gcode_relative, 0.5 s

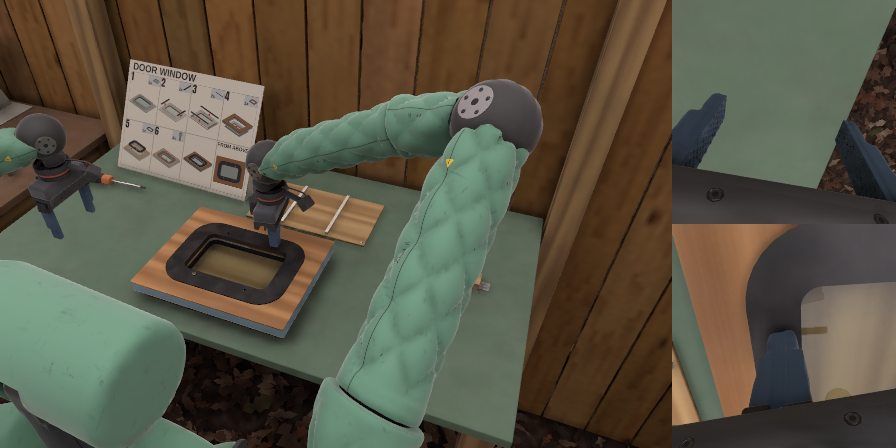R 698 -38 70, 0 0 -100, -100 6 0, 0. L 644 396 121, -1 0 -100, -98 22 1, 88. Base. Camera -175 -299 870, 76 11 -64, 14 -99 1

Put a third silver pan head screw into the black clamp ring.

T1 G91 G1 X-1.3 Y0.3 Z4.1 A-0.1 B0.4 C-0.4 S20.0
T2 G91 G1 X-1.5 Y0.0 Z1.0
